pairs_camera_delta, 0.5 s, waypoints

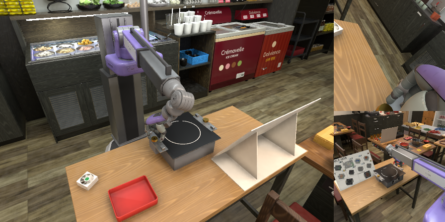R -52 113 844, 0 84 54, -90 -24 37, 18, tips 15 21 122, 15 74 123, 7 36 86, -8 31 78, -18 32 70. Base. Camera 668, 0 -84 -54

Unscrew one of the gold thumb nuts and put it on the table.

position x=+0 y=+1 z=+0 rotation rx=+0.3 ry=-1.0 rz=-0.6 grip=-6 thumb thumb_x=+0 thumb_y=+5 thumb_z=+0 index index_x=+0 index_y=-3 index_z=+0 middle middle_x=+0 middle_y=+0 middle_z=+0 ring ring_x=+0 ring_y=+0 ring_z=-1 little little_x=+0 little_y=+0 little_z=+1 | base forward=+0 left=+0 turn_left=+0.0
